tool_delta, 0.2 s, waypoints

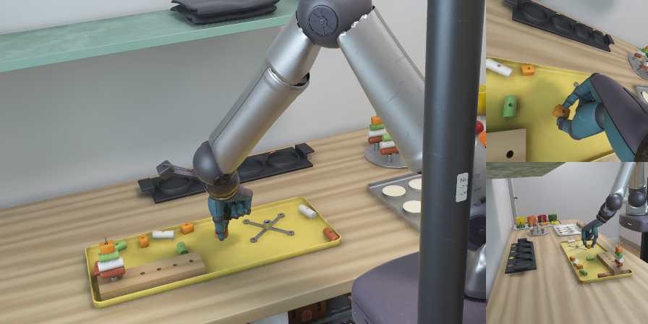R -97 629 1063, -10 100 2, 21 0 98, 6, tips 15 32 124, 16 61 126, 6 44 69, -10 41 61, -22 40 55. Base. Camera 1498, -4 41 91, 100 9 0

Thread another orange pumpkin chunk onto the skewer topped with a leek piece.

R475548459501499496494t501505499i501496498m500500500r500500500l500500500 B500500500
